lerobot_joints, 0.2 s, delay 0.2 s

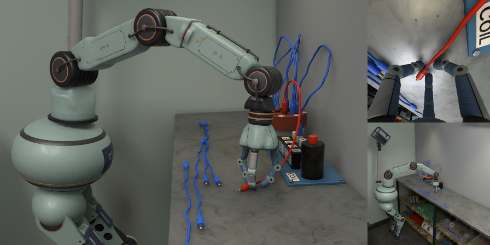R joints 36 59 54 -3 63 19, 499 -418 16, -9 -8 -99, 60 -80 1, 24, tips 0 -20 147, 17 10 146, -18 10 147. Torso joints 276. Base. Camera 331 -1387 432, 0 97 -25, 100 -1 -5
{"j1.pos": 36.1, "j2.pos": 58.5, "j3.pos": 53.6, "j4.pos": -2.8, "j5.pos": 63.2, "j6.pos": 18.6, "grip.pos": 17, "thumb_x.pos": 0.0, "thumb_y.pos": -20.4, "thumb_z.pos": 146.8, "index_x.pos": 16.8, "index_y.pos": 9.9, "index_z.pos": 145.6, "middle_x.pos": -17.9, "middle_y.pos": 10.4, "middle_z.pos": 146.7, "t1.pos": 275.9, "forward.pos": 0.0, "left.pos": 0.0, "turn_left.pos": 0.0}

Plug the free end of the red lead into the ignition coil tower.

{"j1.pos": 36.1, "j2.pos": 58.8, "j3.pos": 53.4, "j4.pos": -3.0, "j5.pos": 63.3, "j6.pos": 18.6, "grip.pos": 10, "thumb_x.pos": 0.0, "thumb_y.pos": -16.7, "thumb_z.pos": 146.0, "index_x.pos": 12.1, "index_y.pos": 7.1, "index_z.pos": 146.8, "middle_x.pos": -14.4, "middle_y.pos": 8.1, "middle_z.pos": 147.1, "t1.pos": 275.8, "forward.pos": 0.0, "left.pos": 0.0, "turn_left.pos": 0.0}
